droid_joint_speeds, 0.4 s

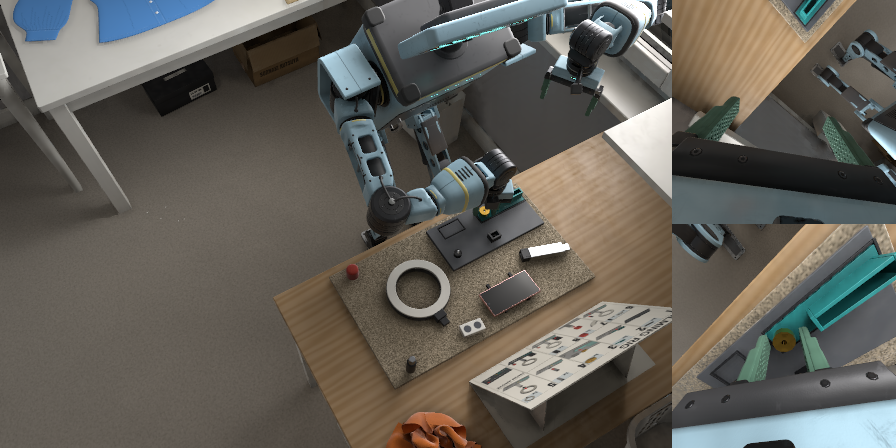R joints 111 18 -93 110 -100 87 -59, 408 -17 804, -1 0 -100, 47 88 0, 39. L joints 141 59 -78 132 -62 104 -162, 343 239 1040, 0 0 -100, -86 -50 0, 110. Torso joints 355. Base. Camera 1039 -736 2267, -47 20 -86, 47 88 -5

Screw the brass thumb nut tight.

[0.13, -0.02, -0.12, -0.01, 0.08, -0.11, -2.09, 0.65, 0.01, 0.00, 0.01, 0.00, 0.01, 0.01, 0.00, 0.00, -0.003, 0.000, 0.000, 0.000]
